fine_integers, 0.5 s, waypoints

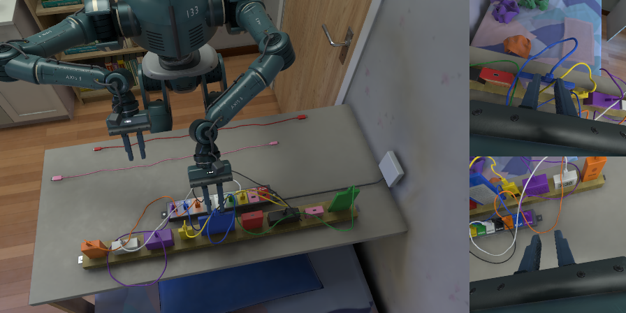R 488 -161 198, 58 -1 -82, 0 -100 1, 23. L 675 31 166, 69 0 -72, 1 -100 0, 23. Base. Camera 1074 5 1052, -52 10 -85, 19 98 0
48751,-16140,19816,29874,76,9455,2313,67463,3070,16601,-29130,-113,-11748,2312,0,0,0

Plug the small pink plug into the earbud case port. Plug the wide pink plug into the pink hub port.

48584,-16816,19656,29785,925,8729,2313,66661,3119,17047,-29166,-124,-11692,2312,-10,-12,-1
